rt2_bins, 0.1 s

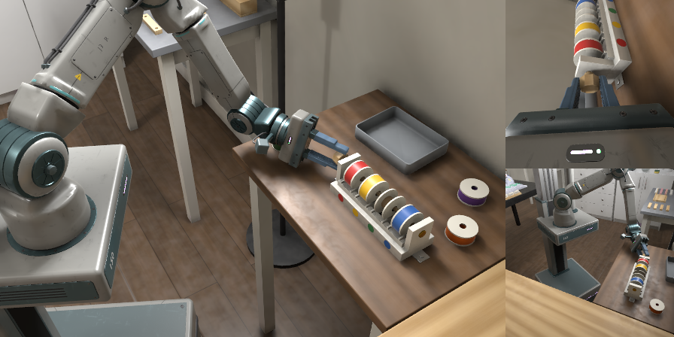R 626 141 836, 84 -51 -18, -30 -16 -94, 30. Camera 438 -685 1591, 0 73 -68, 100 -5 -4

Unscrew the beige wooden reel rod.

0 128 128 128 124 137 128 255
